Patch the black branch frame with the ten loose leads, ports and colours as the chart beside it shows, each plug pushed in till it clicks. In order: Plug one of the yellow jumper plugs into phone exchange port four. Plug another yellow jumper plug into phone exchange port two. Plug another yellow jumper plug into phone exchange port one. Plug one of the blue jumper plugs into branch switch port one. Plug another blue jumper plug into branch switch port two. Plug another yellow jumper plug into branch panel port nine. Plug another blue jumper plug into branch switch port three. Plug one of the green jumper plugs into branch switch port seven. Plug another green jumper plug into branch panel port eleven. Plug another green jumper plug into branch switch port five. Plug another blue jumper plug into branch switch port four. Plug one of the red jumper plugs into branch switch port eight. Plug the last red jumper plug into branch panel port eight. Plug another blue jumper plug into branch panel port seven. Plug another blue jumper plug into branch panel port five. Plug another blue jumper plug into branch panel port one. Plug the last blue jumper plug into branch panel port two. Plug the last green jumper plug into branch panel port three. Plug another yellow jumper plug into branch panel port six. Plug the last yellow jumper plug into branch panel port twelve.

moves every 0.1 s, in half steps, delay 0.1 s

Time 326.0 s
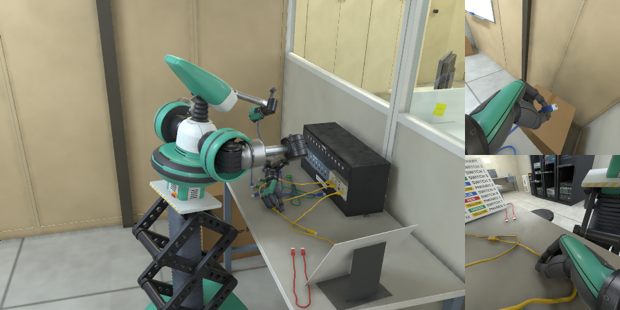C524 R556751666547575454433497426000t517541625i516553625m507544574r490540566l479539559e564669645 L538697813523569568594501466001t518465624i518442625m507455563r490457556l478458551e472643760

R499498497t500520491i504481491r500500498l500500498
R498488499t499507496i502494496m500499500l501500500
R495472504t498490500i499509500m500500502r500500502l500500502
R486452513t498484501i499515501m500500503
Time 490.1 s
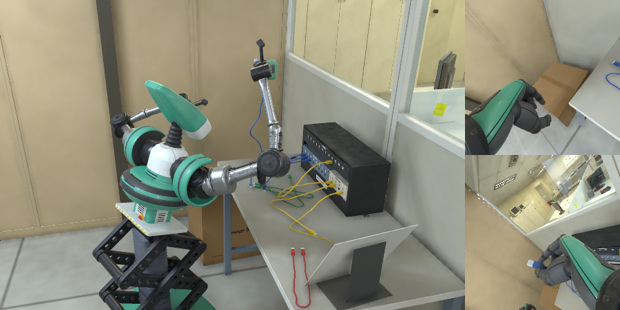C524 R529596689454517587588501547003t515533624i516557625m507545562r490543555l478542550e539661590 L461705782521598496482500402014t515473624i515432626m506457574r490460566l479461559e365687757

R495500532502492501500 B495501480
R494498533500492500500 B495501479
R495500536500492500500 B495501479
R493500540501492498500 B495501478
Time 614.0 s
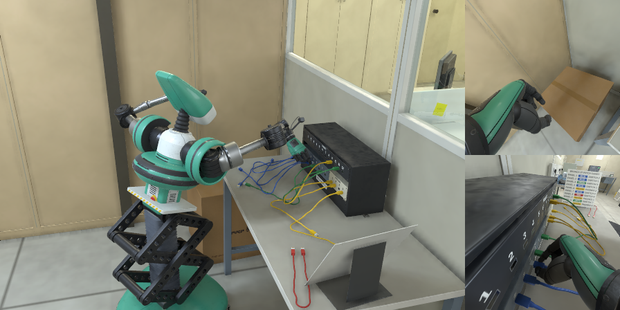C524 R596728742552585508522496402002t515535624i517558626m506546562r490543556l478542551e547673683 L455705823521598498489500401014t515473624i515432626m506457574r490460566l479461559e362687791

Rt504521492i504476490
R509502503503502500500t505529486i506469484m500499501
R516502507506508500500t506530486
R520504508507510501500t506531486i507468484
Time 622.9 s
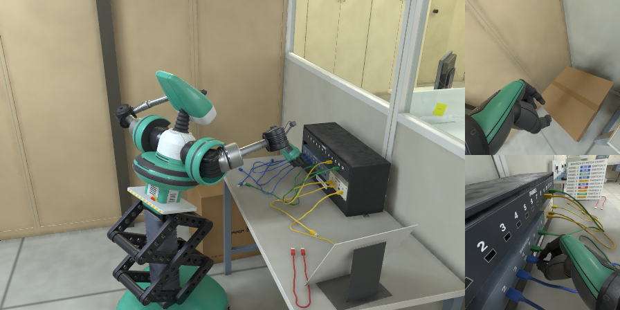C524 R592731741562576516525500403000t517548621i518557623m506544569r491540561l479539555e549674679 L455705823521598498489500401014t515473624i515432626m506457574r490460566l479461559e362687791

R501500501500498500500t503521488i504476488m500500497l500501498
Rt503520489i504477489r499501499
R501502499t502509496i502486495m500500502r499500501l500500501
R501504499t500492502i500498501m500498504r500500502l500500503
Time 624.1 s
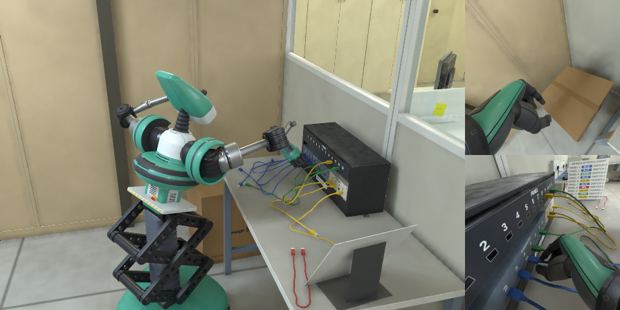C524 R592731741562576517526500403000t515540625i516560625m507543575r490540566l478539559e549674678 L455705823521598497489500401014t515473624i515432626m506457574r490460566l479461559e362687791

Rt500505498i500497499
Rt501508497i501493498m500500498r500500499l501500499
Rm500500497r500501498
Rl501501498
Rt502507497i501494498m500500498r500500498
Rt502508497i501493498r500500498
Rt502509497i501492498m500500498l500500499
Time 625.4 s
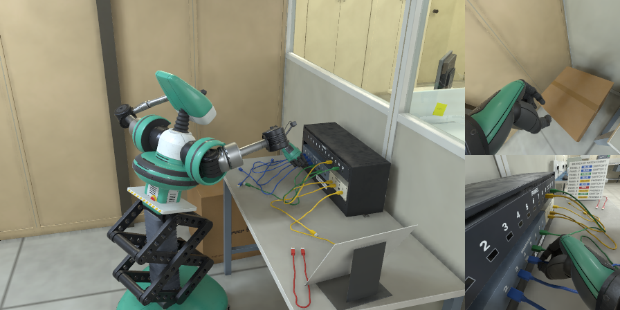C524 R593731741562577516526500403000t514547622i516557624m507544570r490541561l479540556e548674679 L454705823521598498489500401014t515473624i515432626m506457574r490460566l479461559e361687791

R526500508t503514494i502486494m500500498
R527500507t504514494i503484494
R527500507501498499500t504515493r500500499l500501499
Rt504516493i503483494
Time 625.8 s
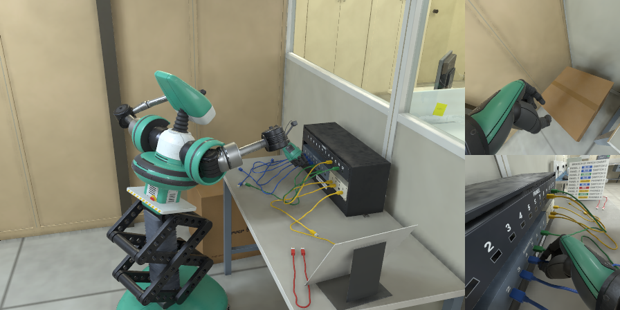C524 R594731742562577516525500403000t514548622i516557624m507544568r490541561l479540555e548674679 L454705823521598498489500401014t515473624i515432626m506457574r490460566l479461559e361687791

R521502504t504517492i503482492
Rt504518492i504481492m499500499
Rt504519490i504480491r499500499l501500499
R521502504m500500499
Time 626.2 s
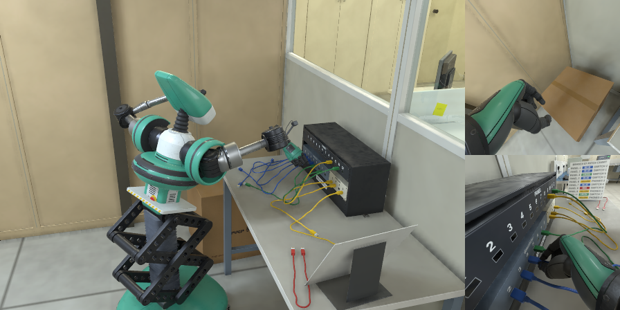C524 R594731742561577516526500403000t514548622i516557624m507544567r490541560l478541554e548674680 L454705823521598498489500401014t515473624i515432626m506457574r490460566l479461559e362687791

R514500503t501510495i500485494m500500501r500500501l500499501
R501502499t502494500i500498499m500500502r500498503l501499504
R499502499t501483502i499507501m500498505r500499507l500499503
Rt502481502i499509502m500500507l500500503
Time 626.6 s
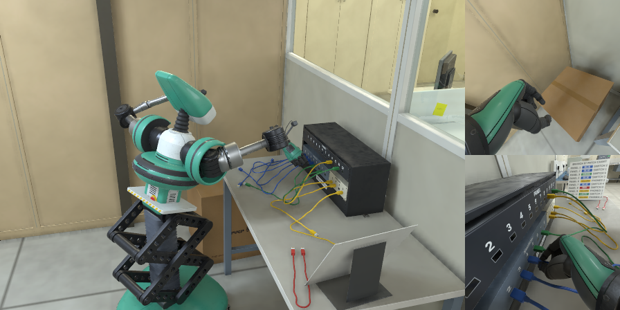C524 R594731742562577516526500403000t514546622i516556624m506544568r490541561l479540555e549674679 L455705823521598497489500401014t515473624i515432626m506457574r490460566l479461559e362687791

Rt501482502i498511503l500500502
Rt500493501i498509502m500501502
Rt500499500m500500501
Rt500501500i500499499l500500501
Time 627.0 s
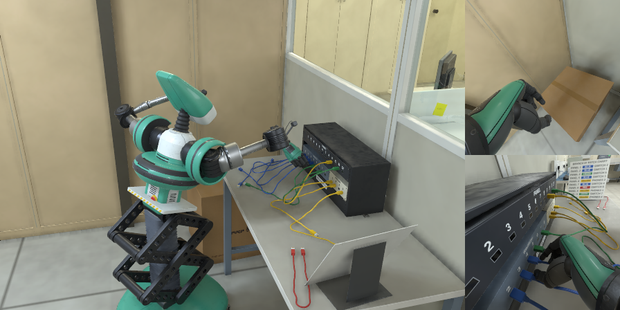C524 R594731742562577517526500403013t515527624i515567626m506543574r490540566l478540558e549674679 L455705823521598497489500401014t515473624i515432626m506457574r490460566l479461559e362687791

Ri500498500
R499498499t500501500i500498500
R494494497
R487486496
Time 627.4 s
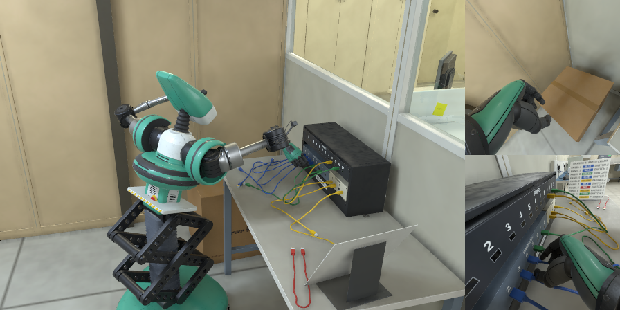C524 R594731742562577517526500404011t515529624i515566626m506543575r490540566l478540559e549674679 L455705823521598497489500401014t515473624i515432626m506457574r490460566l479461559e362687791

R477472495
R467456491
R452438487e493454485
R439424483t500497500i500502500e478426482
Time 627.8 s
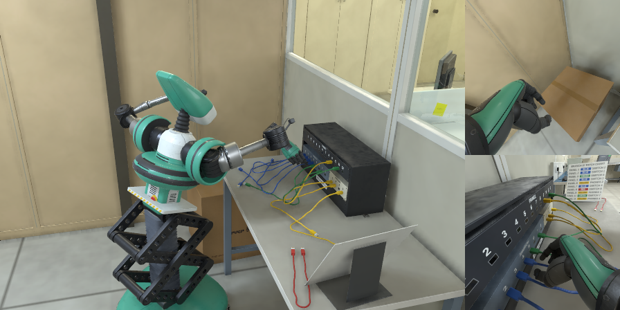C524 R589726741562576517526500404010t515529624i515566626m506543575r490540566l478540559e549671677 L455705823521598497489500401014t515473624i515432626m506457574r490460566l479461559e362687791

R429410481e464406485
R423406479e456404482
R428408480e459422482
R436424483
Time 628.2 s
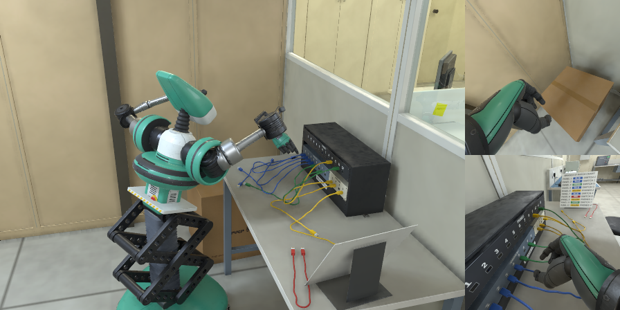C524 R576709737562576518527500404014t515526624i515567626m506543575r490540566l478540559e542654673 L455705823521598497489500401014t515473624i515432626m506457574r490460566l479461559e362687791

R456444488
R472462492
R486482495
hold
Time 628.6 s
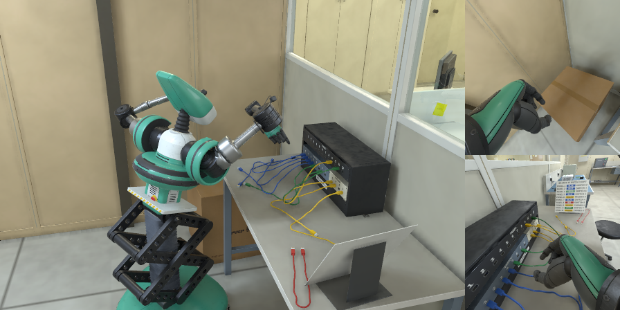C524 R565696734562576517527500404014t515526624i515567626m506543575r490540566l478540559e538646670 L455705823521598497489500401014t515473624i515432626m506457574r490460566l479461559e362687791

hold
hold
hold
R500498500
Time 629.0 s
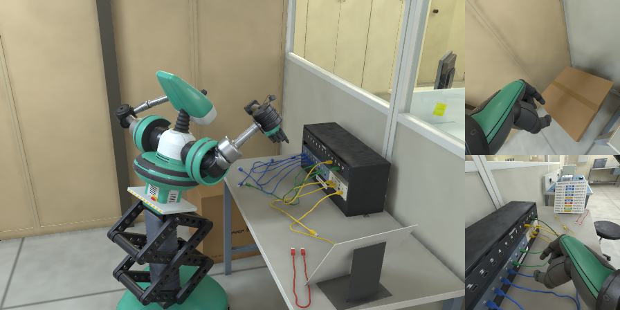C524 R565696734562577517526500404014t515526624i515567626m506543575r490540566l478540559e538646670 L455705823521598497489500401014t515473624i515432626m506457574r490460566l479461559e362687791

B498498494
B494495482
R500500497 B489491469
B485487457
B481484446
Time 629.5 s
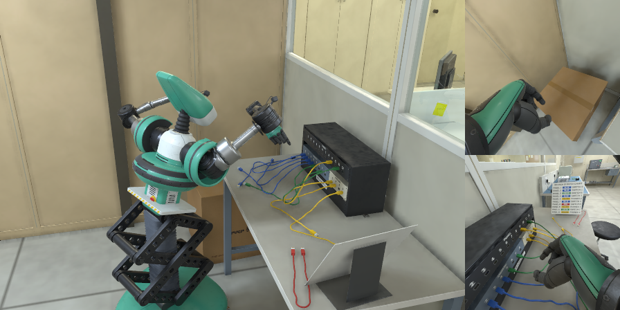C524 R567696725563577514522499402014t515526624i515567626m506543575r490540566l478540559e537646662 L461705819521598496485499401014t515473624i515432626m506457574r490460566l479461559e367687791

B477482437
B474481429
B473479423
B472478420
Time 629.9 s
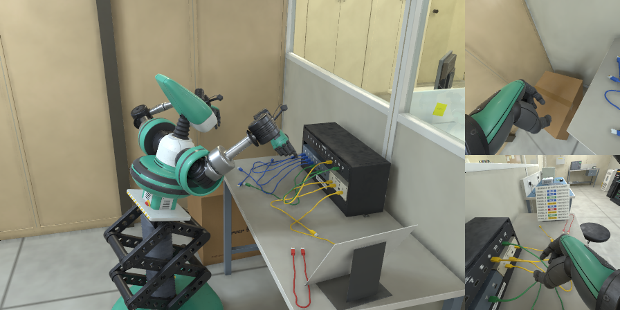C524 R572696688564577503505500400014t515526624i515567626m506543575r490540566l478540559e531646631 L484705799520598493468499405014t515473624i515432626m506457574r490460566l479461559e386687788

B471477419
B471478420
B473479424
B475481431
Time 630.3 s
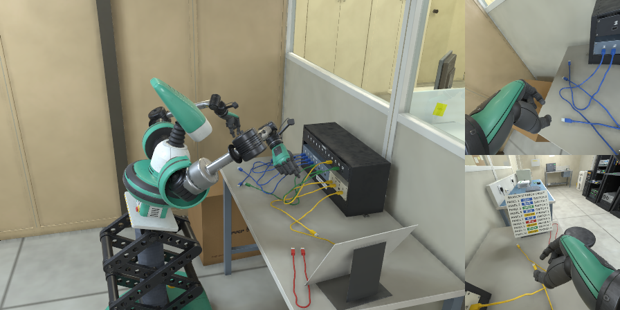C524 R568696639563577488482500402014t515526624i515567626m506543575r490540566l478540559e515646594 L508705767517598489447500415014t515473624i515432626m506457574r490460566l479461559e410687780

B478483439
B482485448
B486488459
B490492471
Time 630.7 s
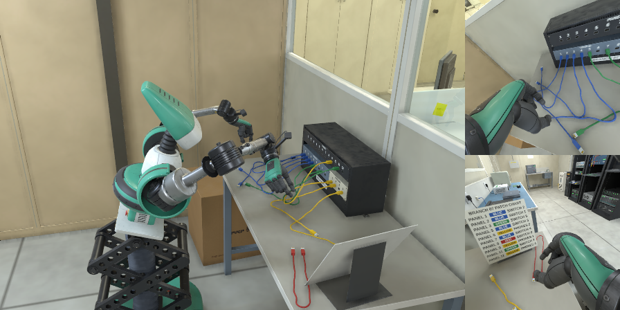C524 R556696603560577477464500407014t515526624i515567626m506543575r490540566l478540559e497646567 L521705740515598486433500426014t515473624i515432626m506457574r490460566l479461559e427687770

B495496485
hold
hold
hold
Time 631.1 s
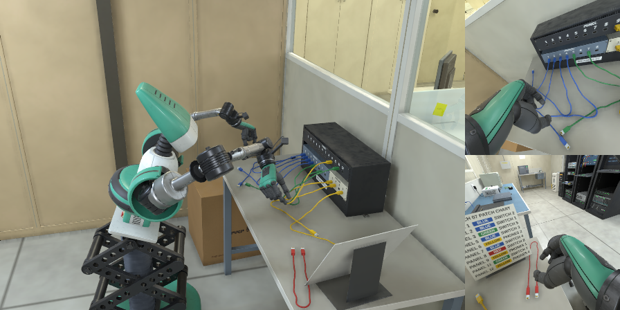C524 R552696593559577474459500409014t515526624i515567626m506543575r490540566l478540559e491646560 L524705731515598485429500430014t515473624i515432626m506457574r490460566l479461559e432687766

hold
R498500498
R500504498500494500500
R502510496500484500500
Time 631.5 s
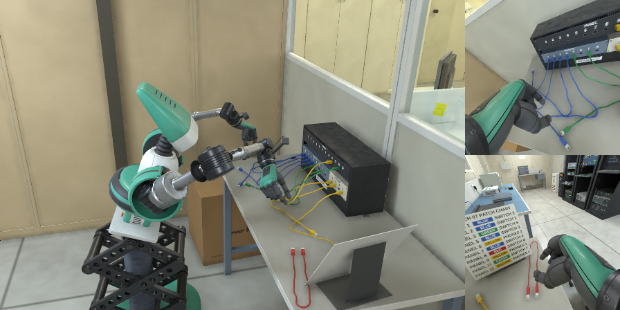C524 R552696593559577474459500409014t515526624i515567626m506543575r490540566l478540559e491646560 L524705731515598485429500430014t515473624i515432626m506457574r490460566l479461559e432687766

R505518488500472500500
R509526483500460500500
R512534477500450500500
R514540475500444500500e469534415
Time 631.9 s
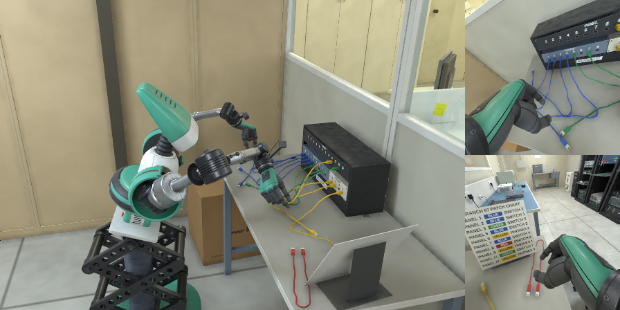C524 R554699591563576485477500403014t515526624i515567626m506543575r490540566l478540559e489647553 L524705732515598485429500430014t515473624i515432626m506457574r490460566l479461559e432687766

R514542477500440500500e470564401
R514544477500438500500e464582397
R516542477500438500500e454592400
R516540477500438498500e439584411
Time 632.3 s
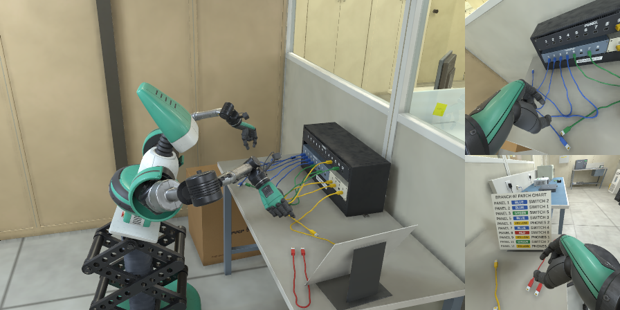C524 R557708588563577511518499402014t515526624i515567626m506543575r490540566l478540559e482659534 L524705732515598485429500430014t515473624i515432626m506457574r490460566l479461559e432687766

R516542475500438498500e432592422
R518540475500438498500
R518542473500440498500
R520540476500440498500
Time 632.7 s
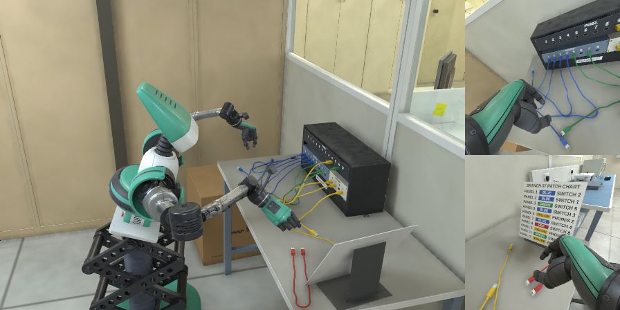C524 R561718583551577539563498422014t515526624i515567626m506543575r490540566l478540559e465679516 L524705731515598485429500430014t515473624i515432626m506457574r490460566l479461559e432687766

R520544476500438500500
R522544476500438500500
R520540476502442498500
R520536478502446498500
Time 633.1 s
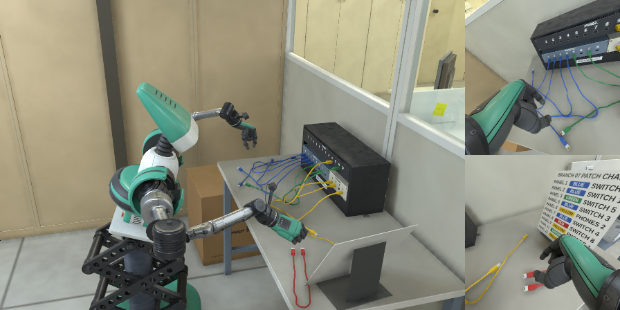C524 R564726580532577555588498452014t515526624i515567626m506543575r490540566l478540559e459685513 L524705731515598485429500430014t515473624i515432626m506457574r490460566l479461559e432687766

R519538484502450498500
R521540490502454498500
R516540499502464498500
R513536509500476498500
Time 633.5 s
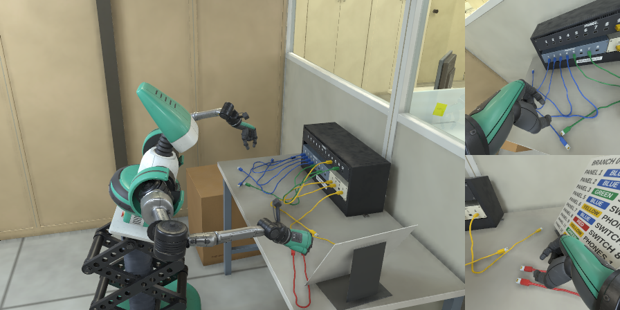C524 R567734577511576564599497486014t515526624i515567626m506543575r490540566l478540559e461686513 L524705731515598485429500430014t515473624i515432626m506457574r490460566l479461559e432687766

R507528513500488498500
R503520512e512510505
R499510508
R500504504500500500500
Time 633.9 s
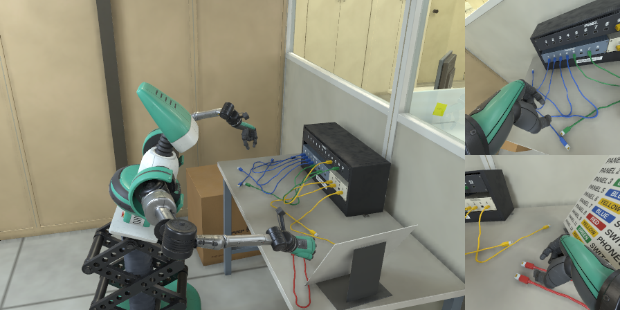C524 R568740579504576565600496498014t515526624i515567626m506543575r490540566l478540559e466687515 L524705731515598485429500430014t515473624i515432626m506457574r490460566l479461559e432687766

hold
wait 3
R498500498
hold
R498500498
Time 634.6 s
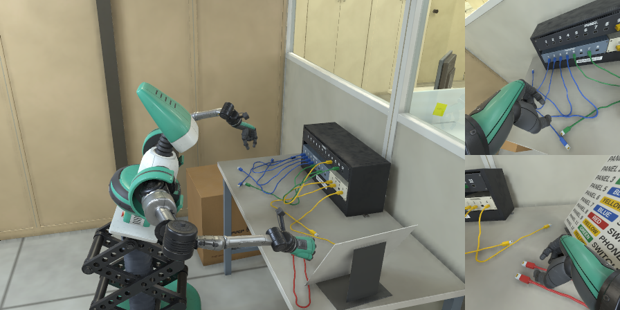C524 R568740580504576565600496498014t515526624i515567626m506543575r490540566l478540559e466688515 L524705731515598485429500430014t515473624i515432626m506457574r490460566l479461559e432687766

hold
hold
R503504508
R507510519498500500500
R512520529
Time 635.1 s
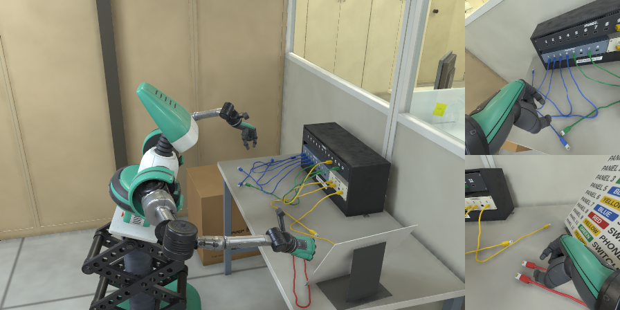C524 R569741581504576565600496498014t515526624i515567626m506543575r490540566l478540559e466688515 L524705731515598485429500430014t515473624i515432626m506457574r490460566l479461559e432687766

R515526535498500500500t500503500i500496500
R512530531498500500500t500505500i501494500
R506530523i501494500
R501526512t500504500i501493500
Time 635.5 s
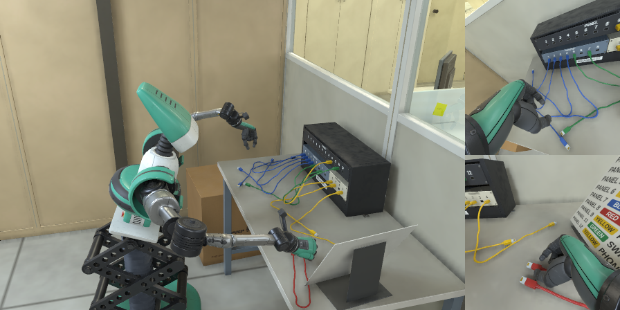C524 R571747587504577564600497498009t515529624i516563626m506543575r490540566l478540559e472687518 L524705732515598485429500430014t515473624i515432626m506457574r490460566l479461559e432687766

R502518506t500504500i500494500
R500510502t500504500i500494500
R500504500t500501500i500497499
R500504500t501509497i502489496m500500498r500500498l501500499
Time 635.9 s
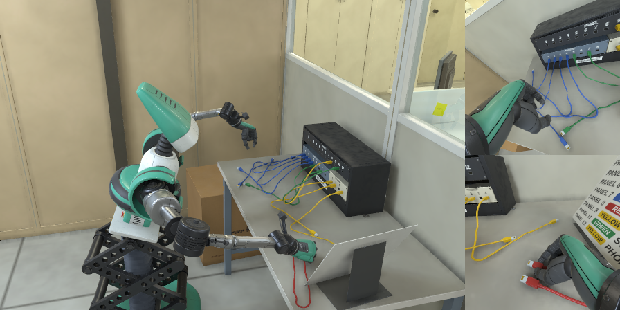C524 R571750588504577564600496498004t515532625i516558626m506543575r490540566l478540559e474688520 L524705731515598485429500430014t515473624i515432626m506457574r490460566l479461559e432687766

R500506500t501518494i503481492m500500497r500500497l501500497
Rt501524491i504476489m500500497
Ri504477489m500500497r500500497
Rt501524491i504476489m500500497r500500497l501500498
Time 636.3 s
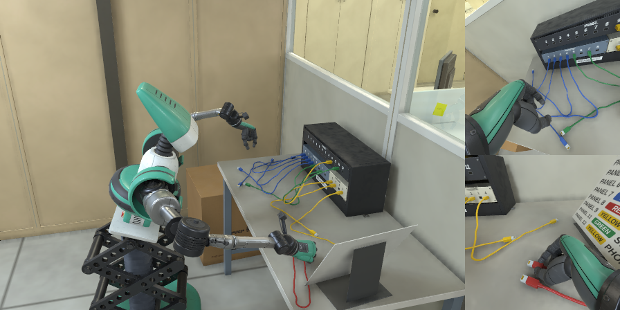C524 R571750588504577564600496498002t516533624i517556626m506543572r490540564l479540557e474688520 L524705731515598485429500430014t515473624i515432626m506457574r490460566l479461559e432687766

Rt501523491m500500497l501501498
Rm500500497r500500497l500501498
R498500504500502502500
R493496509m500500497r500501497l500500498
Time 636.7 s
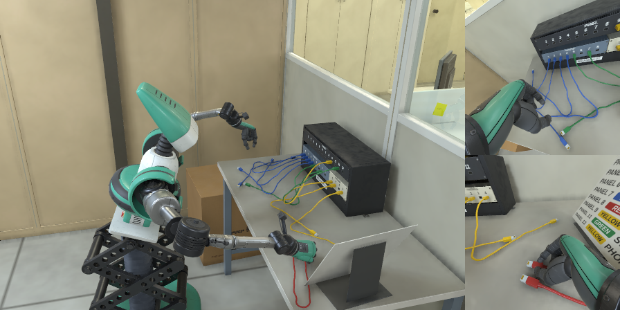C524 R571750588504577564600496498001t516533624i518556626m506543568r490540560l479541554e474688520 L524705731515598485429500430014t515473624i515432626m506457574r490460566l479461559e432687766

R488492521500502502500e500498500
R481488533500504504500t503523491m500500497r500501498l500501498e496500498
R472484544500506504500e496498498
R464482553500508504500t506523492i502476489m500501498r500501498l500501498e498496500
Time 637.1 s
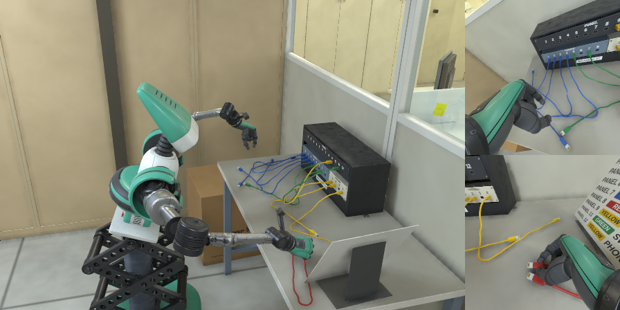C524 R568749593504577564600499495001t513534624i518556626m507543565r490541558l478541552e474687519 L524705731514598485429500430014t515473624i515432626m506457574r490460566l479461559e432687766

R455482565500510504500
R450478572500510502500
R448470570502512500500t507523491m500501499r499502499
R451458562506512498500
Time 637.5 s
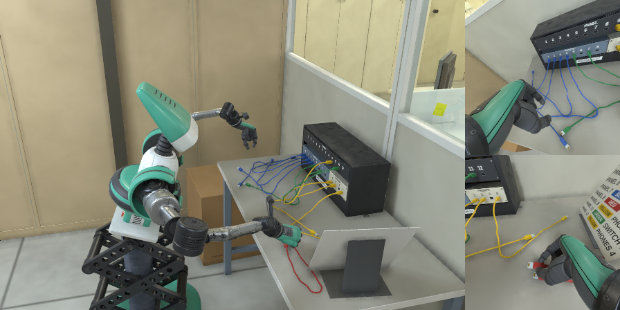C524 R559745606507577563599501489001t513534624i517557626m507544563r490542556l478542551e473687519 L524705731515598485429500430014t515473624i515432626m506457574r490460566l479461559e432687766

R456440551510514499500
R461424541512516499500
R470404528514516497500
R477388516516518497500t508522491
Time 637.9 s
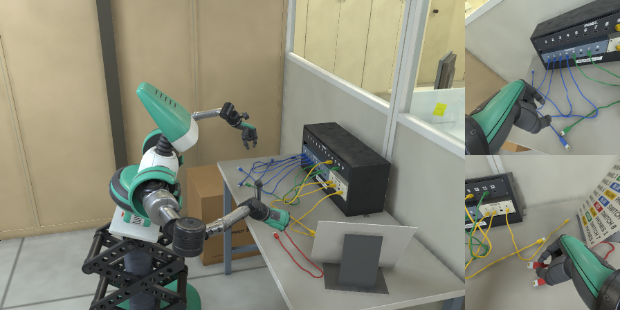C524 R551732616515573567598501478001t513535624i517557626m507545562r490543556l478542551e472687519 L524705731515598485429500430014t515473624i515432626m506457574r490460566l479461559e432687766

R483376507518518497500e483472493
R486370501518518495500e483468493
R490368497519516493500
R494368498521514494500
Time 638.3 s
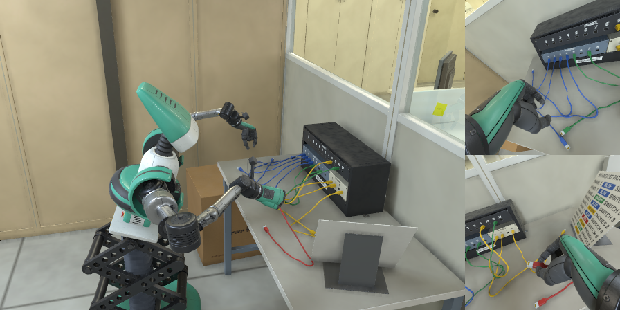C524 R548706617526563573594501465002t514535624i517557626m507545562r490543556l478542551e469682517 L524705731514598485429500430014t515473624i515432626m506457574r490460566l479461559e432687766

R496366498521514494500
R498368496519514493500
R500368496517512493500e501462508
R500370498517512491500
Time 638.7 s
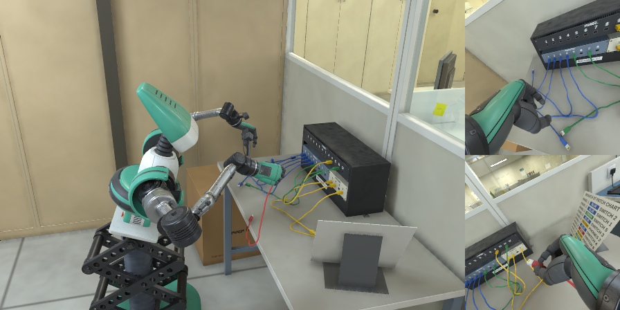C524 R547678617536551578590503457002t519534624i516557626m507545562r490543556l478542551e468677517 L524705731515598485429500430014t515473624i515432626m506457574r490460566l479461559e432687766

R500372502519512491500
R500376506519512491500t501522492
R501378514517512491500
R500384520517510491500
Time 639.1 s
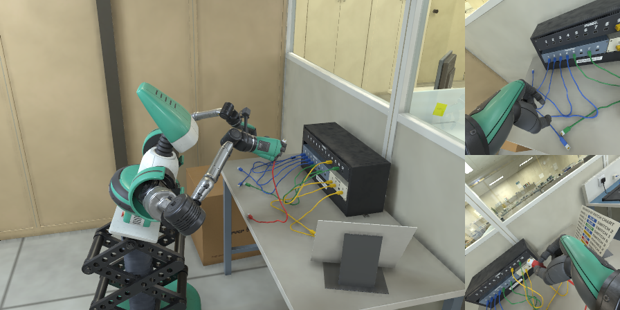C524 R547651618545539580586504449002t519534624i516557626m507545562r490543556l478542551e470669521 L524705731515598485429500430014t515473624i515432626m506457574r490460566l479461559e432687766

R500388526517510491500e521446538
R500390530515510489500e517442541
R499392534515512489500t500522491e520444548
R499400538515512491500e534458555
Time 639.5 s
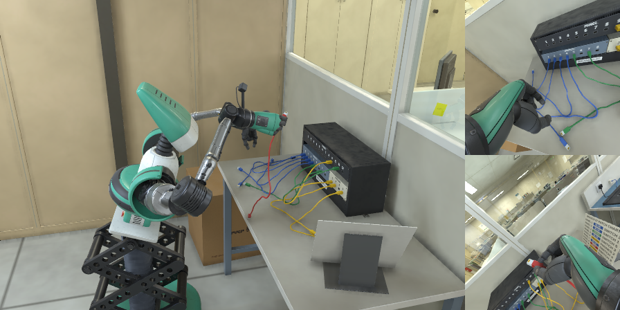C524 R547627623553527580583504444002t518534624i516557626m507545562r490543556l478542551e474658528 L524705731515598485429500430014t515473624i515432626m506457574r490460566l479461559e432687766

R498410544513510491500
R500424550511510491500
R497434556511510491500
R497444564511508491500e528470571
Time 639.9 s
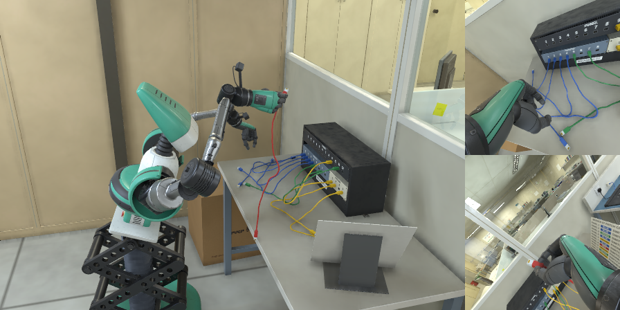C524 R548610633560517578579505438002t517534624i516557626m507545562r490543556l478542551e480649540 L524705731515598485429500430014t515473624i515432626m506457574r490460566l479461559e432687766

R496458570509508493500e528474575
R500470574508508495500
R496470576507510493500
R496472576507510493500
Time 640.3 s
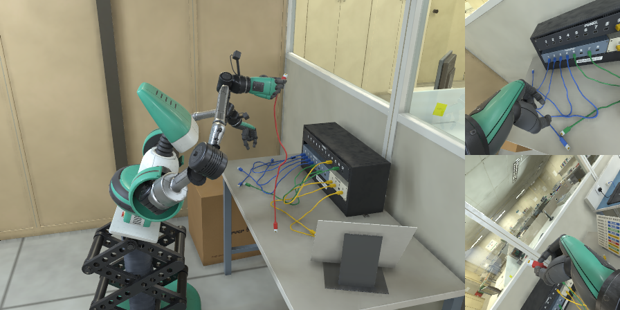C524 R548601647565509575575505434002t517534624i516557626m507545562r490543556l478542551e485642555 L524705731514598485429500430014t515473624i515432626m506457574r490460566l479461559e432687766

R494474572506508495500
R497478564506506495500
R498482552504506494500
R499486540504504496500
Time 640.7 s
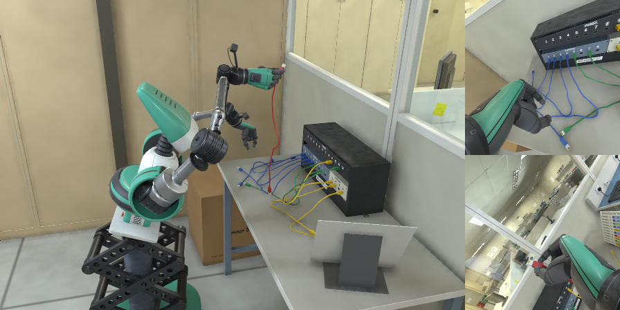C524 R547596662569504572572505430002t517534624i516557626m507545562r490543556l478542551e485637571 L524705732515598485429500430014t515473624i515432626m506457574r490460566l479461559e432687766

R498488528
R499492518502502498500
R499496508t500522491i504475488
R500498502
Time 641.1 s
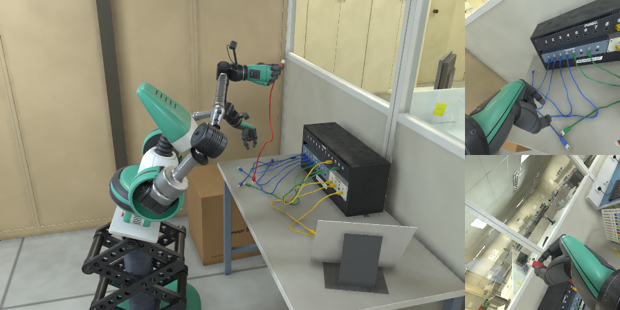C524 R547594667571502570570505429002t517534624i516557626m507545562r490543556l478542551e485635579 L524705731515598485429500430014t515473624i515432626m506457574r490460566l479461559e432687766

hold
hold
hold
Rt505523492
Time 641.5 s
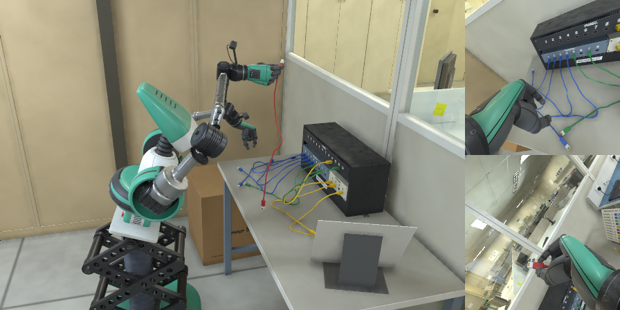C524 R547594667571501570570505429002t513534624i517556626m507545562r490543556l478542551e485635579 L524705731515598485429500430014t515473624i515432626m506457574r490460566l479461559e432687766

hold
hold
hold
hold
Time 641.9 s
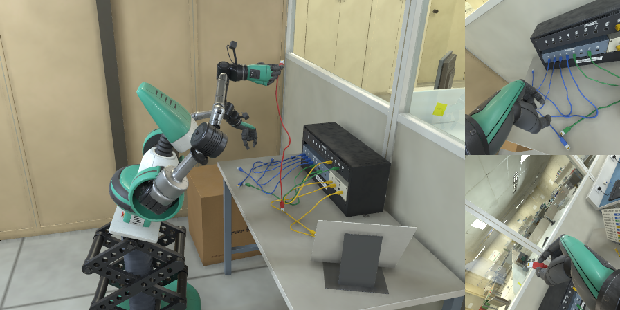C524 R547594667571501570570505429002t513534624i517556626m507545562r490543556l478542551e485635579 L524705732515598485429500430014t515473624i515432626m506457574r490460566l479461559e432687766

Rt506523491i503476489
hold
hold
hold
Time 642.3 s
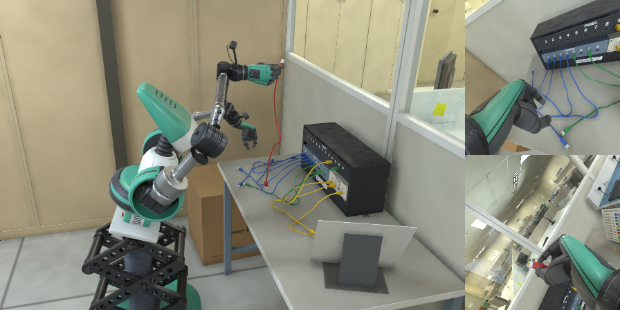C524 R547594667571501570570505429002t514534624i517556626m507545562r490543556l478542551e485635579 L524705732515598485429500430014t515473624i515432626m506457574r490460566l479461559e432687766

hold
hold
hold
hold
